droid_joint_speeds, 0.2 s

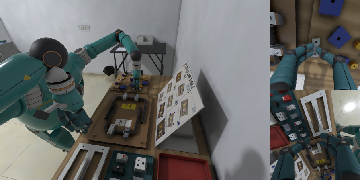R joints 117 100 -52 111 117 -113 -118, 406 -345 238, 0 0 -100, -97 25 0, 26, tips 0 -22 145, 12 21 147, -12 20 147. L joints 131 78 -100 113 -77 75 155, 485 224 43, 0 0 -100, -10 99 0, 5, tips 0 11 144, 12 -11 146, -12 -12 145. Torso joints 348. Base. Camera 647 -591 563, -18 82 -55, 98 19 -4

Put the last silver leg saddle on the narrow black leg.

[0.00, -0.01, 0.00, -0.01, 0.00, 0.00, 0.00, 0.80, 0.000, 0.000, 0.000, 0.000, 0.000, 0.000, 0.000, 0.000, 0.000, 0.22, -0.03, 0.20, -0.10, 0.26, 0.33, -0.16, 1.00, 0.000, -0.005, 0.000, 0.000, 0.005, 0.000, 0.000, 0.005, 0.000, 0.000, 0.000, 0.000, 0.00]
